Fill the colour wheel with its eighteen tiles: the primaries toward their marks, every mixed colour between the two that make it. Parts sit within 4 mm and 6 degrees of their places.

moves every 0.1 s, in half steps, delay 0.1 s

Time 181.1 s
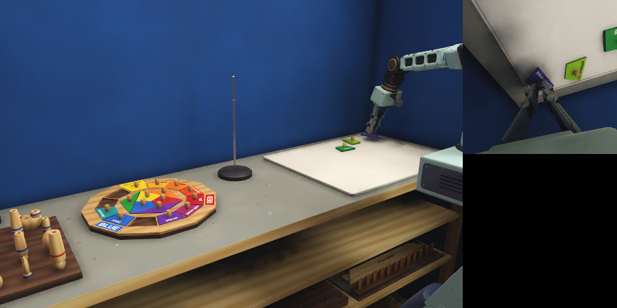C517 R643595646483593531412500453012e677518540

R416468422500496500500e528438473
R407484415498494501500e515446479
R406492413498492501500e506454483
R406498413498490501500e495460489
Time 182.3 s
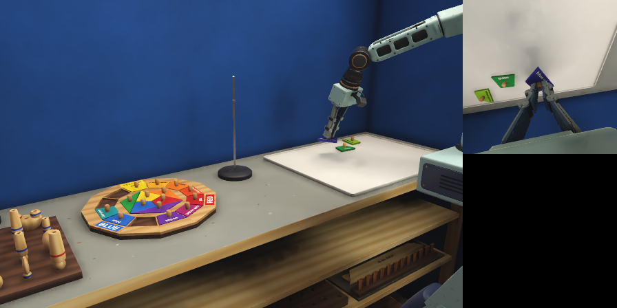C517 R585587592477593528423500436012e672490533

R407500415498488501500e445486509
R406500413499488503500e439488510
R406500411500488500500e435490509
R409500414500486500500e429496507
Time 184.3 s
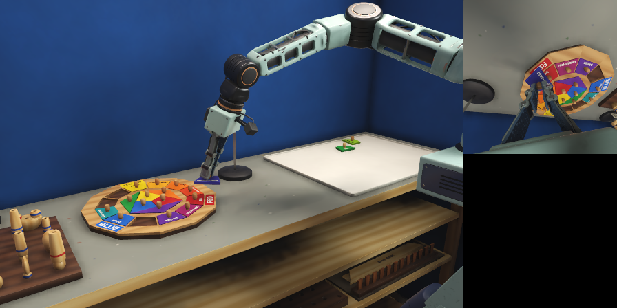C517 R481587495467594513460499409012e582499517

R407502415501492502500e425540416
R408506417501494502500e429544406
R414512421502494504500e436546401
R425522433e449550406
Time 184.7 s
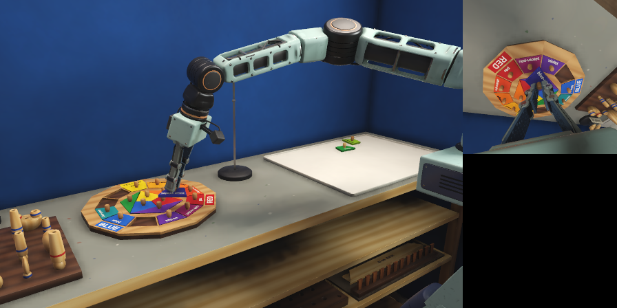C517 R460588476467594511465499406012e565508498

R443528450502498504500
R462530470
R479526485
R490520497
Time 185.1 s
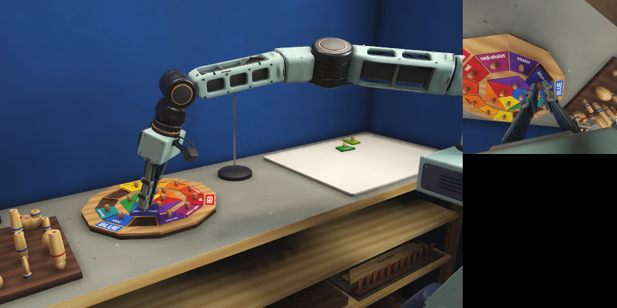C517 R447594464466593511468499405012e556519479

R496514502
hold
hold
hold
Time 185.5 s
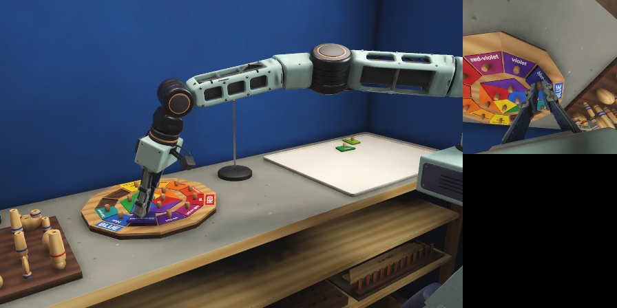C517 R446597463465593511468499405012e555521477

R500500500
hold
R500502500500496500500
R500502500500492500500
R500502500500492500500
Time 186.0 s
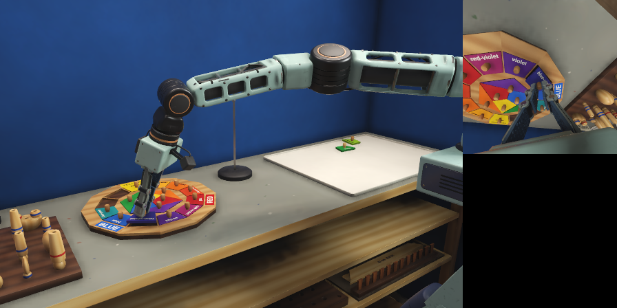C517 R446597463465593511470499405012e555521477

R500504500498494501500
R500504500497496499500
R501504502499496498500
R500508500
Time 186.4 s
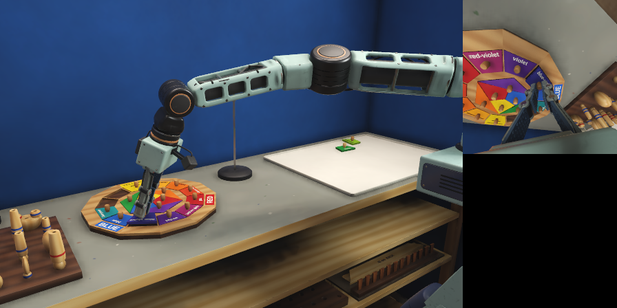C517 R446598463465593508474498404012e555522479

R500512500
R500510500
R500508500
hold
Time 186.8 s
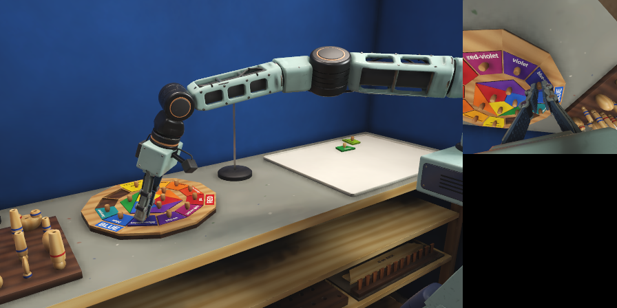C517 R446600463465593508474499403012e555523478

hold
hold
R500500500500500500517
hold
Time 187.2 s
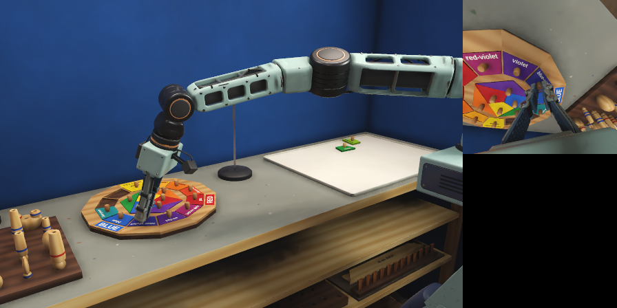C517 R446600463465593508474499403012e555523478

hold
hold
hold
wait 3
R500486500
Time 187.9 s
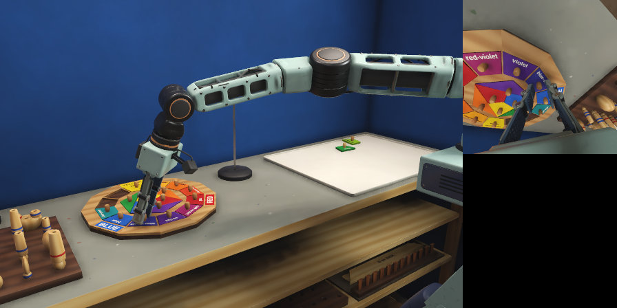C517 R446600463465593508474499403029e555523478

R503470503
R521454520
R541450542e531450576
R564456567e549446605
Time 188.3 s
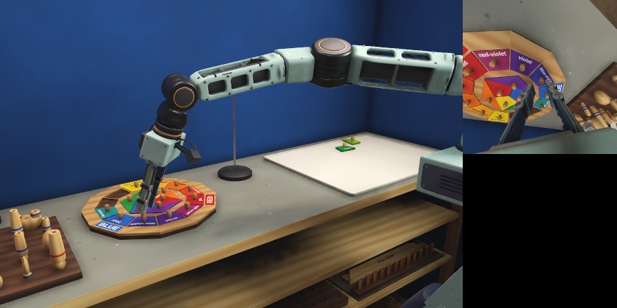C517 R449593466465593509474499403029e557518482

R583472583500502500500e567446617
R593486592e578450613
R593494590e581460599
R593498592e583466587
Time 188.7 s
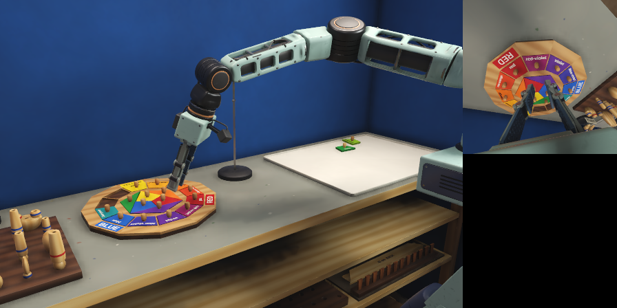C517 R467588484464593509473499404029e570506506

R593500592e588470579
R593500592499502498500e589474570
R593500592e592478562
R591500590499502498500e594482555
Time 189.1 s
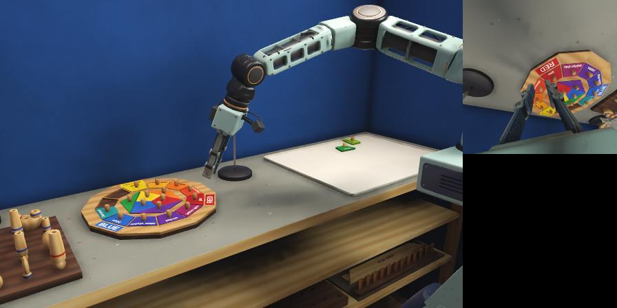C517 R488587504464593510473499404029e590499524

R593502590e595484548
R593500592499502498500e596486541
R593500592e598492534
R591500590499502498500e597494527
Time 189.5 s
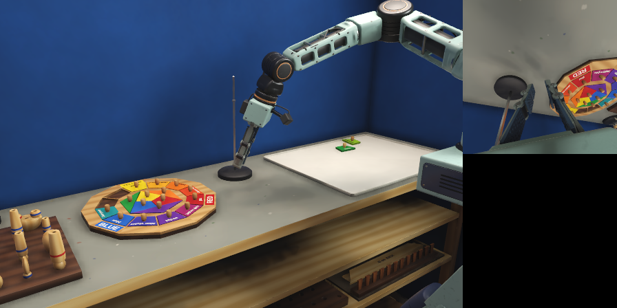C517 R508587524465593510471499404029e611495535

R590500589e595496522
R591500590e596500517
R591502592500502500500e593506512
R591502590e589508507
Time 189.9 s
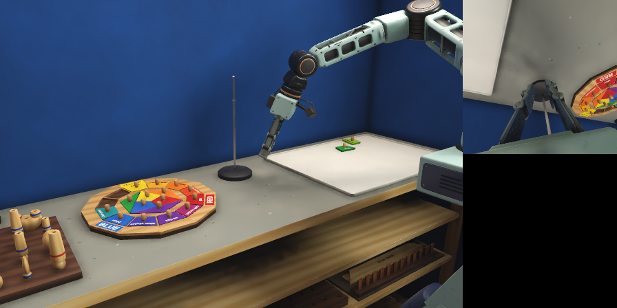C517 R528587545465593510471499404029e633494540

R591500590501502497500e583510503
R591500590e582514499
R591500590500502500500e578518496
R593500592500502500500e575518493
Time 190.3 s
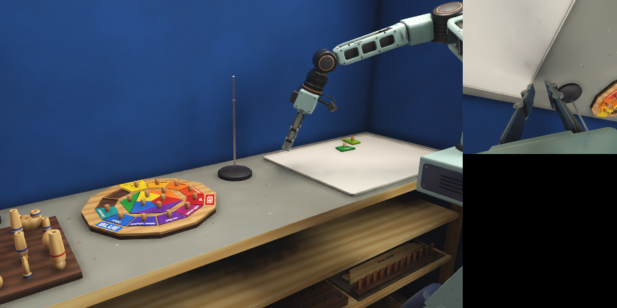C517 R549588565465593510470499405029e653497541

R591500590e564522493
R591502590502502499500e558526494
R590502589e551526492
R591500590500502500500e543528493
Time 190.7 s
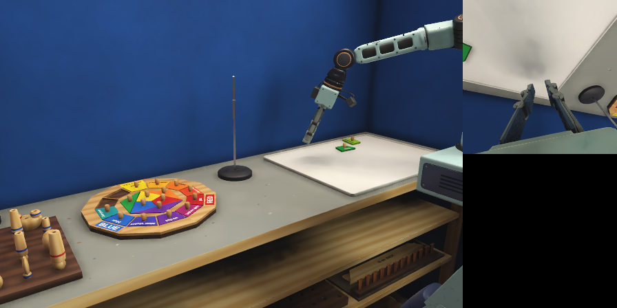C517 R566587582465593511469499405029e668502539

R591500590e535528495
R591502590501502497500e526528496
R591502590501504497500e519530499
R590500589e510528503
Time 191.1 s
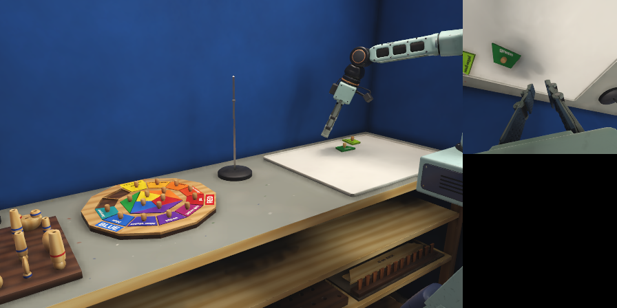C517 R589588605466593511467499405029e677509538

R593502590e502528504
R591506590e489534509
R588510589502502499500
R580518580
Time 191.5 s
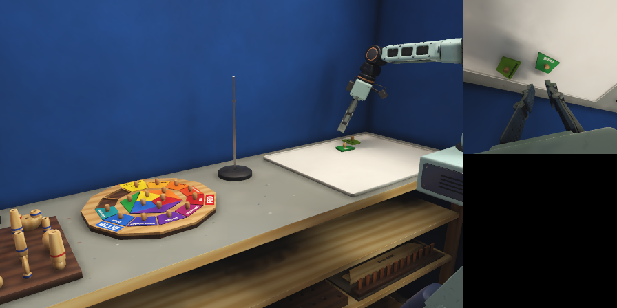C517 R609588625466593511466499406029e677516540

R564526567
R539528542
R519526520
R505514507
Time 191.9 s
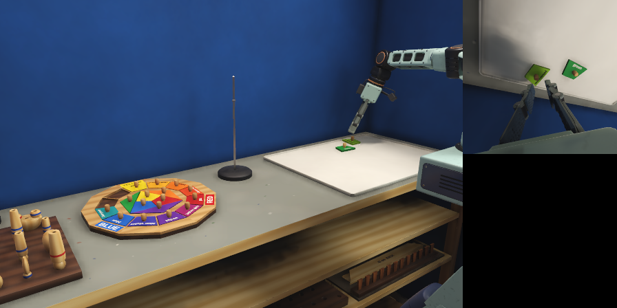C517 R622594637466593511466499406029e668523543

hold
R499500503
hold
hold
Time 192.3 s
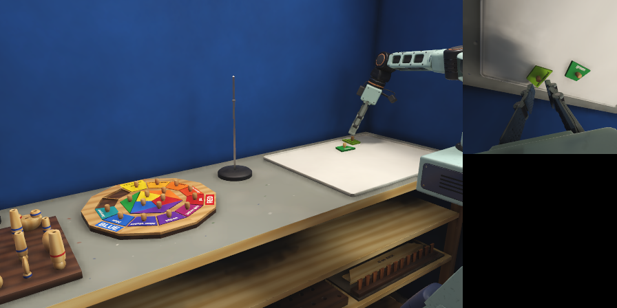C517 R622595637466593512466500406029e667524544

R500516500
R500530500
R498534501
R498526501
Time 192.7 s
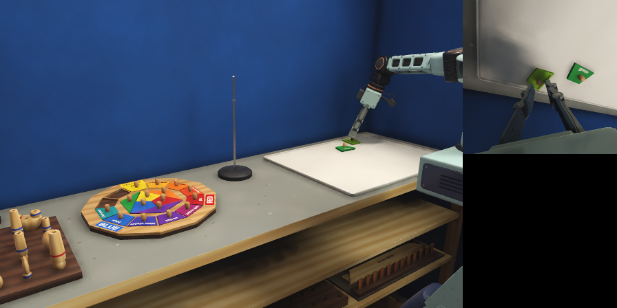C517 R622599637466593512466500406029e667526544

R500514500
hold
hold
R500500500500500500471
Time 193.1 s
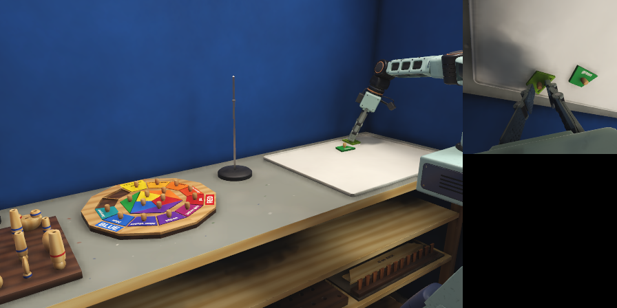C517 R622602637466593512466500406029e667528544

hold
hold
hold
hold
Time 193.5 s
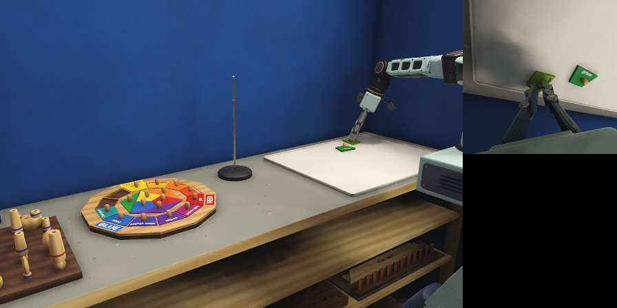C517 R622602637466593512466500406012e667528544

hold
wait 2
R500486500
R499472498
R490450485500502500500e525474492
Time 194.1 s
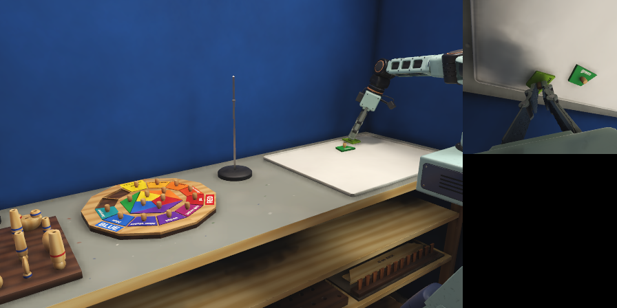C517 R622601637466593512466500406012e667527544

R478438466500504500500
R461442440500508500500
R446460416498510501500
R437478403498512501500e554450467
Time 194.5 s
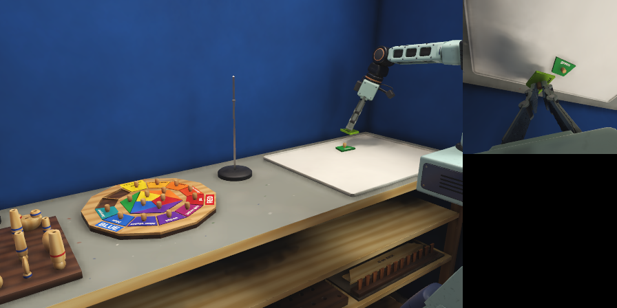C517 R617589630467593514462501407012e676518540

R433488398498512501500e541454468
R429494395499512503500e524452475
R431498394496514502500e511448478
R432500396496514502500e494448485
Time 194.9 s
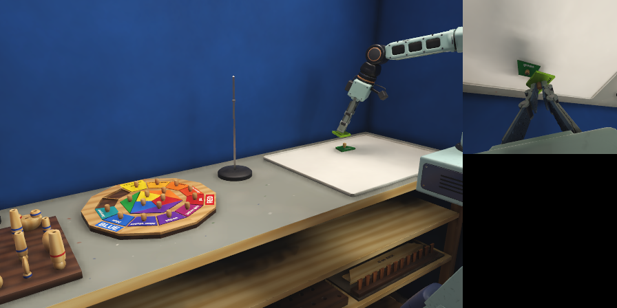C517 R603586608469593518453501412012e685506533

R432500396498514501500e483448490
R432500396498514501500e473446492
R432500396498514501500e461446494
R433500398498516501500e451448496
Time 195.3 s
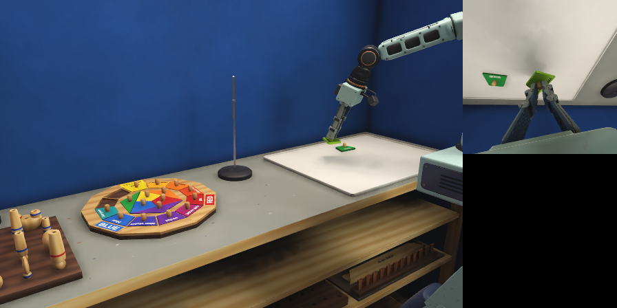C517 R588586585470593521443500418012e682493530

R433498400498516501500e445452498
R441500407498514501500e444460499
R449500422498512501500e446470500
R465500445498508501500
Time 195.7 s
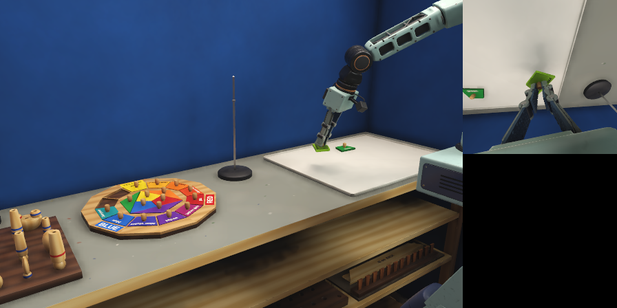C517 R572586561473593524434500425012e670482530

R478500468498506501500
R490500485
hold
hold
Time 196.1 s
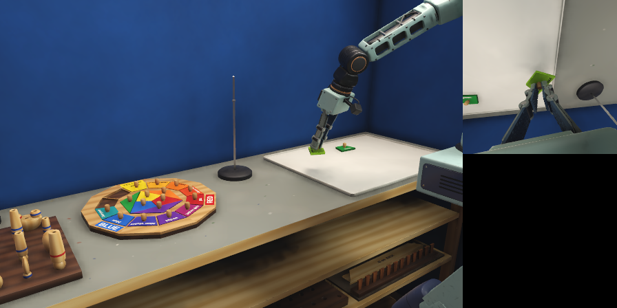C517 R568586554474593525431499428012e663479530

hold
hold
B500504500
B500509500
B500514500
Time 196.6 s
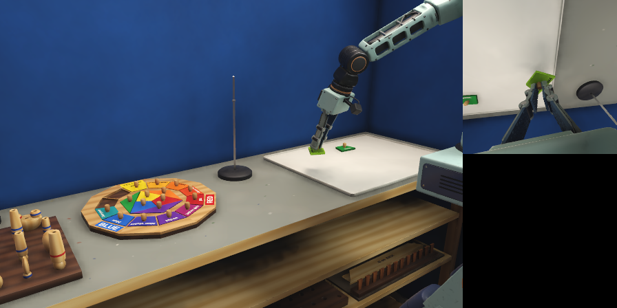C517 R567586554473593524431499428012e663479529

B500518500
B500522500
B500526501
B500529501
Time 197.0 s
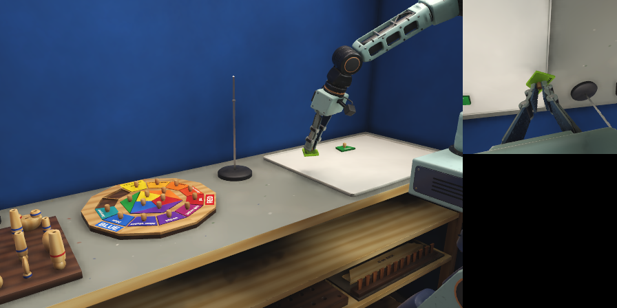C517 R561586550473593524431499428012e657479525

B500532500
B500534500
B500535500
B500536501
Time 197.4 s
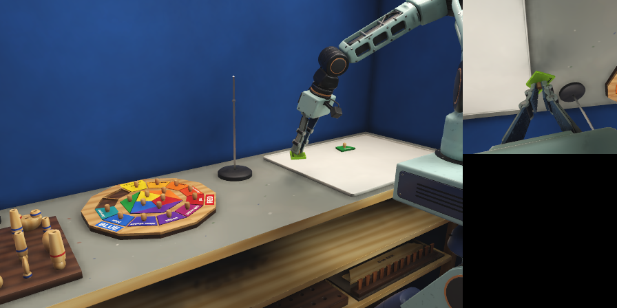C517 R549586542473593524431499428012e645479518

B500536501
B500536500
B501536500
B501534500
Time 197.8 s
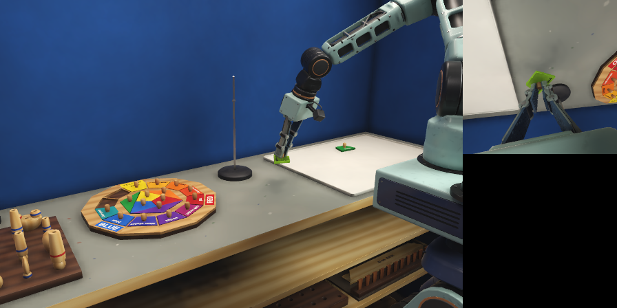C517 R535586533473593524431499428012e631479509

B500532500
B500529500
B500526501
B500522501
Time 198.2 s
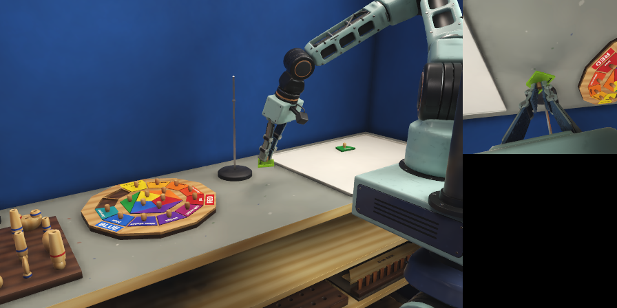C517 R523586526473593525431499428012e619479502

B500518500
B500513500
B500509500
hold
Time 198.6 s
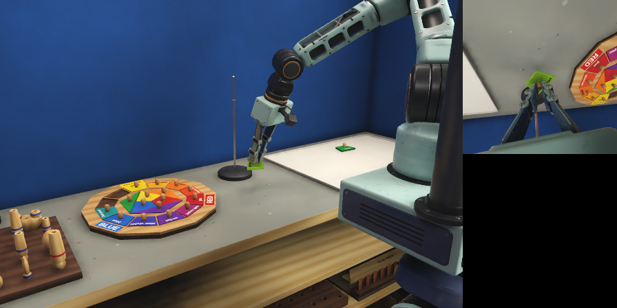C517 R516586521473593525431499427012e612479497

hold
hold
hold
hold
